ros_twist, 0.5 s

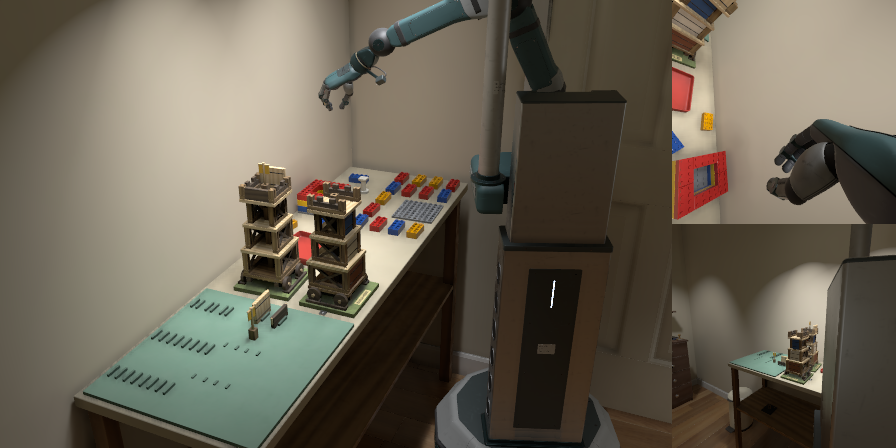R 218 588 348, 39 14 -91, -22 97 6, 18, tips 15 30 124, 21 64 125, 4 64 125. Base. Camera -1750 382 931, 89 10 -44, 9 -99 -3

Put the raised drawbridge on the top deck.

twist: {linear: {x: 0.001, y: 0.001, z: 0.001}, angular: {x: 0.00, y: 0.00, z: 0.00}}
gripper: {position: 0.018}
thumb: {thumb_x: 0.000, thumb_y: 0.000, thumb_z: 0.000}
index: {index_x: 0.000, index_y: 0.000, index_z: 0.000}
middle: {middle_x: 0.000, middle_y: 0.000, middle_z: 0.000}
cmd_vel: {linear: {x: -0.178, y: 0.003}, angular: {z: -0.079}}
